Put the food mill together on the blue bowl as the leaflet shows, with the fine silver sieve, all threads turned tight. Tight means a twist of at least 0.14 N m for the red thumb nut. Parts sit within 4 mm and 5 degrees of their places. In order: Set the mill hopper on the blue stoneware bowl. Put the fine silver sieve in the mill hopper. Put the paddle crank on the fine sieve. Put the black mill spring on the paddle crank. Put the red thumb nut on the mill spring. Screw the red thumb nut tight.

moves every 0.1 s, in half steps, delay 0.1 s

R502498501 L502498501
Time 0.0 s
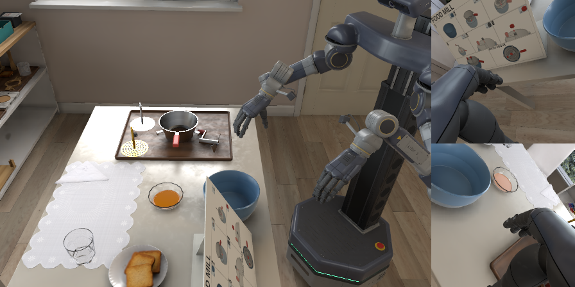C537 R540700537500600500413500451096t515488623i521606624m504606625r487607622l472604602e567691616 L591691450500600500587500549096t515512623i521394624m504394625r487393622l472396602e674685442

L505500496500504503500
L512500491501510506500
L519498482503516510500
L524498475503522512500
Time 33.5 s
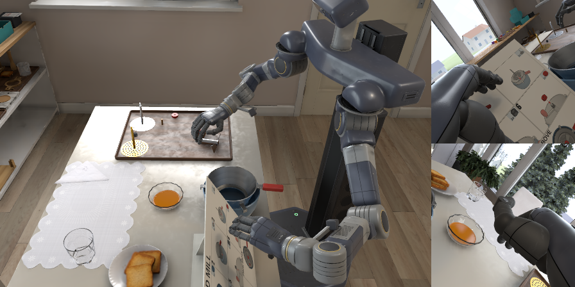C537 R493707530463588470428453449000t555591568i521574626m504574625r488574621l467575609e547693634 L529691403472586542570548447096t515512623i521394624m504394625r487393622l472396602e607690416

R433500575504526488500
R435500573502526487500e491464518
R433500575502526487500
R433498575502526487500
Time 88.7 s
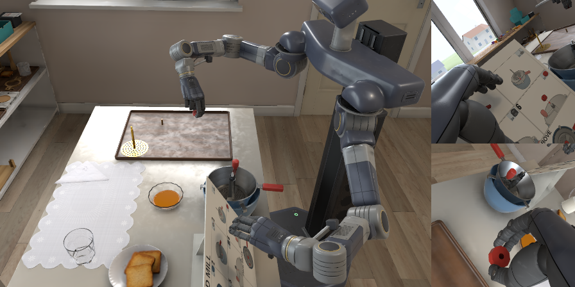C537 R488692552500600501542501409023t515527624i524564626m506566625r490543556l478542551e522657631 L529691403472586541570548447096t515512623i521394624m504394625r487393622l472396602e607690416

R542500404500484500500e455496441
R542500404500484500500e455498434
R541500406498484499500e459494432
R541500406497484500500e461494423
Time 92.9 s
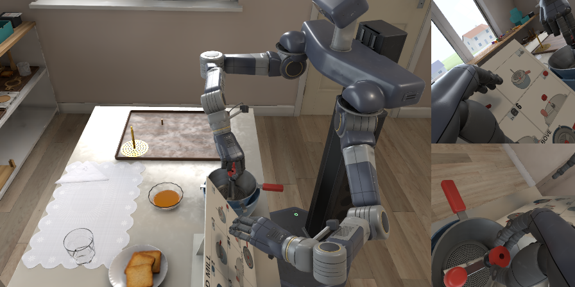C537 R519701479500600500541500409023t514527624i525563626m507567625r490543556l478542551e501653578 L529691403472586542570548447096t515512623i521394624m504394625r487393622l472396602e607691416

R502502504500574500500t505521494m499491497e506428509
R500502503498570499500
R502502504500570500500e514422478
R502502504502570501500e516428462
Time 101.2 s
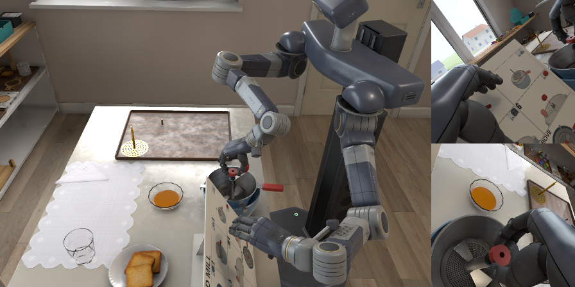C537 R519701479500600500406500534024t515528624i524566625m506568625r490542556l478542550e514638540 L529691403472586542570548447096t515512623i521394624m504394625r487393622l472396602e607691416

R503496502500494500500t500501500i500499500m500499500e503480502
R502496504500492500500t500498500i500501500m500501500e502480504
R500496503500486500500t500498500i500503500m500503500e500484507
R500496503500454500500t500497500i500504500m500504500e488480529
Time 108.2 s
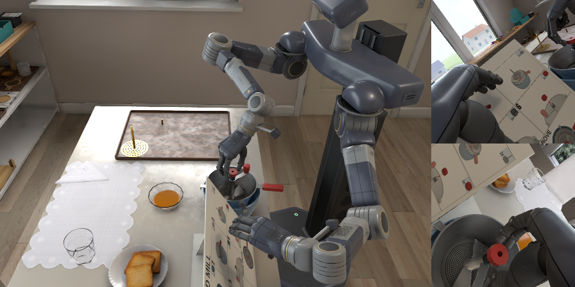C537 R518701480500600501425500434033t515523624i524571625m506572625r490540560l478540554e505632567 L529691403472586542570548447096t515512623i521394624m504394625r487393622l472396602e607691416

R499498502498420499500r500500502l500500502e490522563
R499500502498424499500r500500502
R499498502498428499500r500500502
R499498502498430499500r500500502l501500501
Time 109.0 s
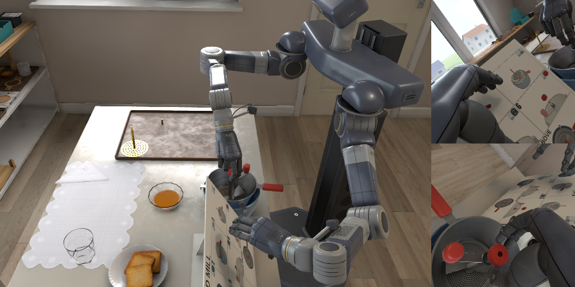C537 R518701480500600500531500405035t515522624i523572625m506572625r490540566l479540559e501654581 L529692403472586542570548447096t515512623i521394624m504394625r487393622l472396602e607691416

R500500503500400503500
R502498501499398502500
R502498501500422500500e515486421
R502498501500462500500
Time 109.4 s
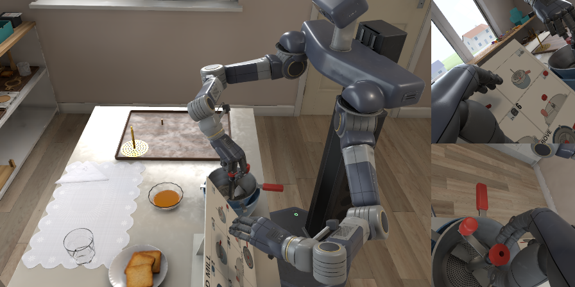C537 R518701480500600500587500450035t515522624i523572625m506572625r490540566l478539560e504661564 L529691403472586541570548447096t515512623i521394624m504394625r487393622l472396602e607691416

hold
hold
hold
hold
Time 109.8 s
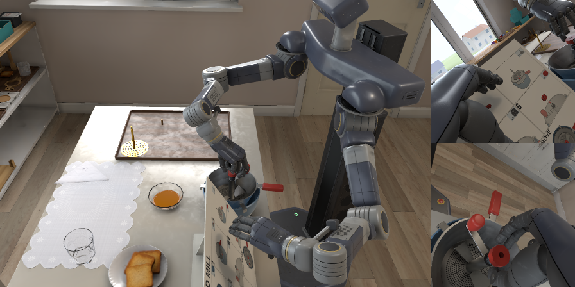C537 R518701480500600500594499466035t515522624i523572625m506572625r490540566l478539560e505660559 L529691403472586541570548447096t515512623i521394624m504394625r487393622l472396602e607691416

R502500501500504500500t500503500i500496500m500496500
R502500501500508500500t500511500i500488500m500488500
R500500503499508502500i500488500m500488500
R500500503500514503500t500499500i500500499m500500499
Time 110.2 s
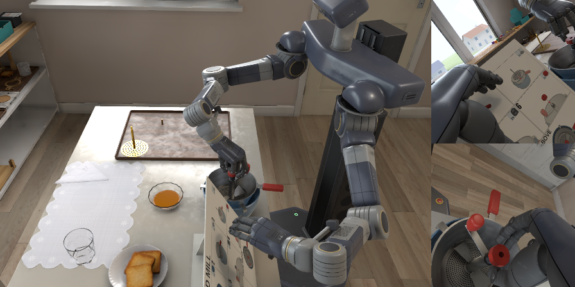C537 R518701479501600500593500463028t515526624i524569626m506568626r490540566l478539560e505660560 L529692403472586542570548447096t515512623i521394624m504394625r487393622l472396602e607691416

R500502503502548501500t501507497i499499498m500499497r500500499l501500499
R499502504500582500500t502516495i499496498m500496497r500500497l501500497e487506578
R501500506498596499500t503519494i499493498m499493497
R504500505497596500500t503517495i499492498r500500497e493482570
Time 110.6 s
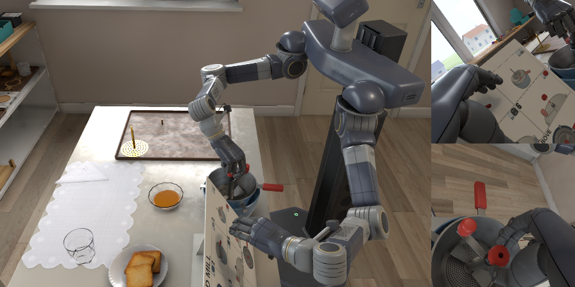C537 R517701479499600501574501433025t514527624i524567625m507567625r490540565l479539559e503661570 L529692403472586542570548447096t515512623i521394624m504394625r487393622l472396602e607691416

R505500504499588502500t503517495i498489497m499490497r500500497l501501497
R505500504500582500500m500491497
R503500502498580499500r500500497
R503500502500578500500r500500497l500500498
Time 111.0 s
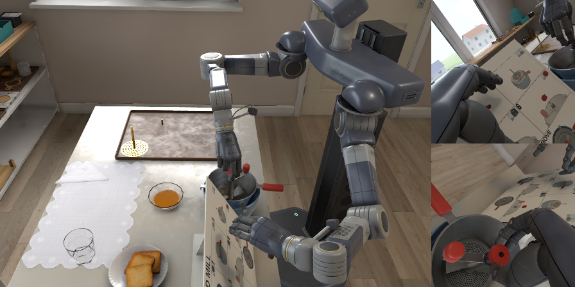C537 R518702480499600501516501401024t514528623i523567625m506566625r490540561l479540555e502655582 L529691403472586542570548447096t515512623i521394624m504394625r487393622l472396602e607691416

R505500504500578500500
R503500502500582500500r500501497l500500498
R503500502500588500500
R504500501502594501500
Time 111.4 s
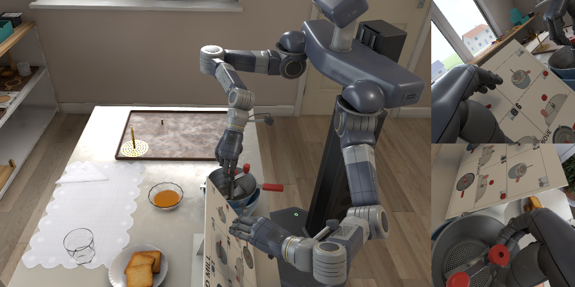C537 R518702480500600500457500410024t514528623i523567625m506566625r490540558l479540553e501648578 L529691403472586542570548447096t515512623i521394624m504394625r487393622l472396602e607691416

R503500500502598501500r500501499l500501499e517486398
R503500500502602501500
R502498501502604501500
R502500501503602500500t504518495m500492498r499501499l500501499e538488403
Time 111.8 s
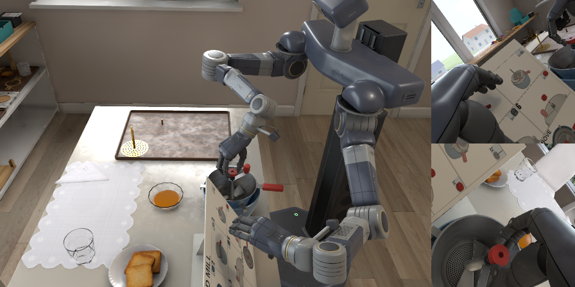C537 R518702479500600500408500462024t514528623i523567625m506566625r490541557l479541552e504646559 L529691403472586541570548447096t515512623i521394624m504394625r487393622l472396602e607691416

R502500501503602500500e546448412
R503498502502580501500e541446436
R503498502502538501500
hold
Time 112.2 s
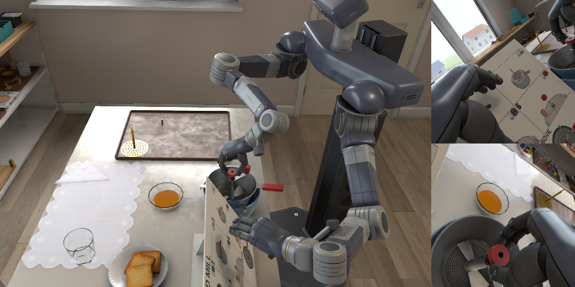C537 R518702479500600500405500530024t515528624i523567625m506566625r490542556l478542551e513639541 L529691403472586542570548447096t515512623i521394624m504394625r487393622l472396602e607691416

hold
hold
R502498501500498500500t501509498i500495499m500496499e502490501
R502498501500494500500t499500500i500499500m500500501e503486500
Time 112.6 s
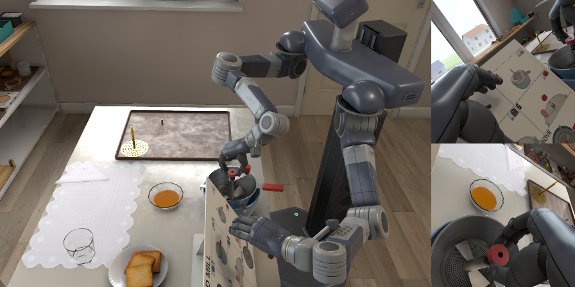C537 R518702479500600500406500534024t516528624i523567625m506566625r490542556l478542551e514639540 L529691403472586541570548447096t515512623i521394624m504394625r487393622l472396602e607691416

R502496501500492500500t500499500i500502500m500502500e502480504
R500496503500486500500t500497500i500503500m500503500e500480507
R502498504500454500500t500497500i500503500m500503500
R501498506500420500500m500502500
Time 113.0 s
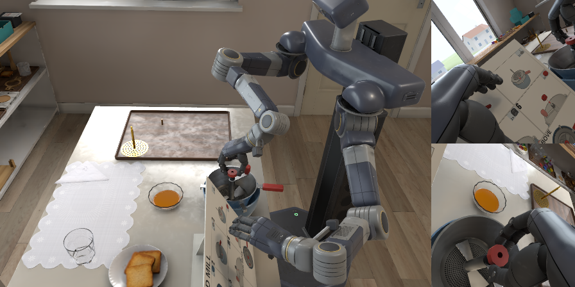C537 R518701479500600500404500528028t516525624i524569625m506568625r490542556l478542551e514635541 L529691403472586542570548447096t515512623i521394624m504394625r487393622l472396602e607691416

R501498506500404500500t500499500i499500500
R501498506498402499500m500502500r500499502l500499501
R502498504498402499500t500499500i500501500r500499504l500499504e471498598
R500498503500402500500m500502500r500499503l500499503
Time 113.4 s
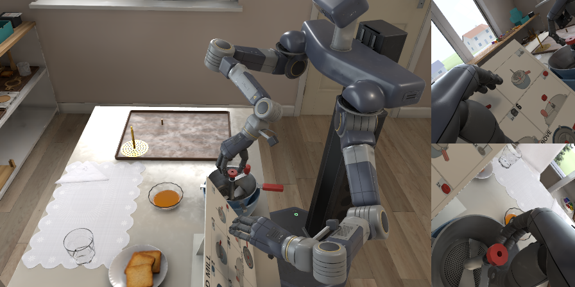C537 R518701480500600501408501462032t516523624i523571625m506570625r490542556l478541551e507633558 L529691403472586542570548447096t515512623i521394624m504394625r487393622l472396602e607691416

R500498503500408500500i501500500e485514584
R500500503498414499500r500500502l501500502
R500500503498418499500e492526557
R500498503498424499500r500500502
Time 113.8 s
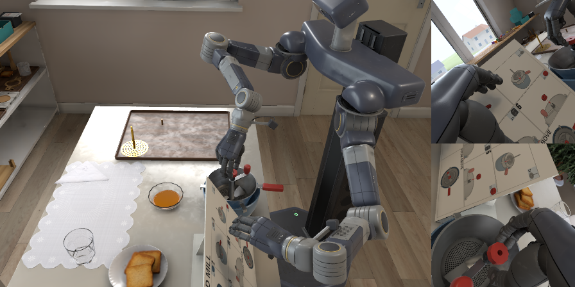C537 R518701480500600501455501411034t515523624i524572626m506572626r490541560l478540554e503635576 L529691403472586542570548447096t515512623i521394624m504394625r487393622l472396602e607691416

R499498502498430499500r500500502l500500502
R499500502498430499500r500500502
R499500502499426502500e496590492
R500500503499422502500l501499501e502608471
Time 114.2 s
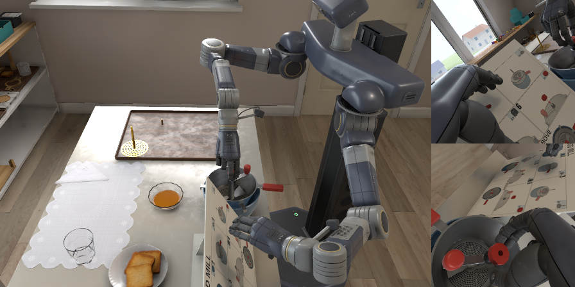C537 R518701480500600500508500400034t515522624i524572625m506572626r490541562l478540557e502645582 L529691403472586542570548447096t515512623i521394624m504394625r487393622l472396602e607691416

R499500504500414500500
R500500503502404501500r500499501
R502500501500400503500
R502500501499412502500r500500501
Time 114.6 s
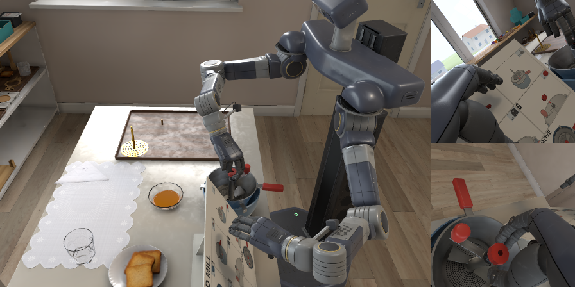C537 R517701480500600500567500426034t515522624i524572625m506572626r490540563l479539558e503661572 L529691403472586541570548447096t515512623i521394624m504394625r487393622l472396602e607691416

R500498503498450499500r500500501l500500501
Rr500500502
Rl500500501
Rl500500501
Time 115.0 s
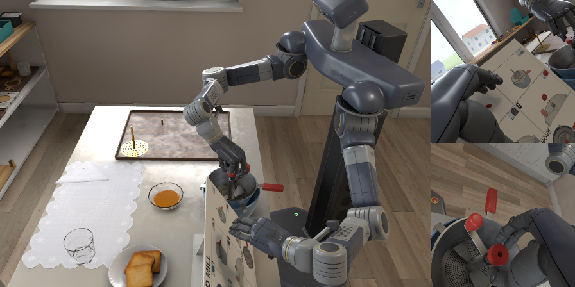C537 R517701479501600499591499459034t515522624i524571625m506572626r490540565l478539558e504661561 L529692403472586542570548447096t515512623i521394624m504394625r487393622l472396602e607691416

hold
R502500501t500501500i500498500m500498500
R502500501500502503500t500509500i500490500m500489500
R503500502500506503500t500511500i500488500m500488500
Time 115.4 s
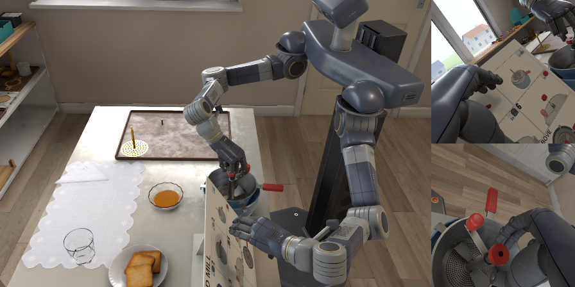C537 R517701480500600500591499459034t515523624i524571625m506572626r490540566l478539559e504661561 L529691403472586542570548447096t515512623i521394624m504394625r487393622l472396602e607691416

R503500502502508501500t499510501i499500500m500497500
R502502504502510501500t500505499i499499499m500499498
R500504503500536500500t502513495i498495497m500496496r500500497l501500498e494502535
R503504502500572500500t503518493i499489497m499490495
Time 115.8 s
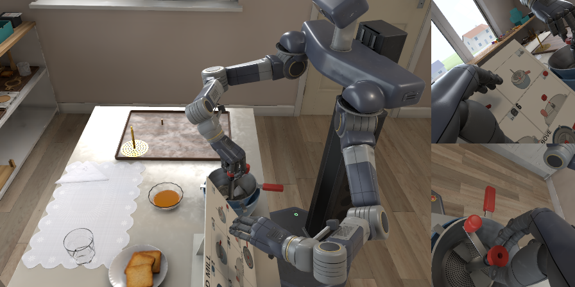C537 R517701480499600501589501454026t514526626i524568626m506567626r490540566l478539559e504661563 L529691403472586542570548447096t515512623i521394624m504394625r487393622l472396602e607691416

R502502504500592500500i499490497r500500497l501501497e490498580
R502500504499594502500t503519494i499489497m499490497r500500497
R505500504499590502500r500500497l501500498
R505502504498584499500r500500497l500500498e497462530
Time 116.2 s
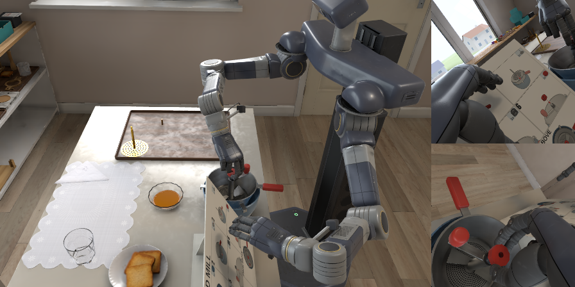C537 R518702480499600502545502411024t514527624i524566625m506566625r490540562l479540556e502660577 L529691403472586542570548447096t515512623i521394624m504394625r487393622l472396602e607691416

R505502504498580499500e498468516
R503502502500578500500r500501497l500500498
R503502502500580500500
R504502501502584501500t504519495r500501498l500501498
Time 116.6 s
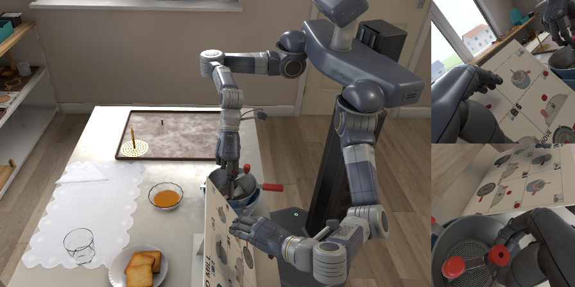C537 R518702480500600501485501401024t514527624i524566625m506566625r490540560l479540554e501653581 L529691403472586542570548447096t515512623i521394624m504394625r487393622l472396602e607690416

R504502501502590501500
R504500501502594501500r500501498l500501498e509482414
R504500501500598500500
R504502501502600501500e524498398
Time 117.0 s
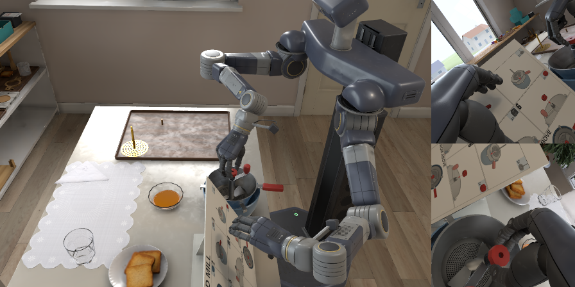C537 R518702480501600501427501432024t514527624i524566625m506566625r490541557l478541552e502649569 L529691403472586541570548447096t515512623i521394624m504394625r487393622l472396602e607690416

R503502500502600501500r499502499l500501499e531498398 Le498502499
R503502500502598501500e538474406
R504502501503598500500e547444410
R502500501503578500500e542444434
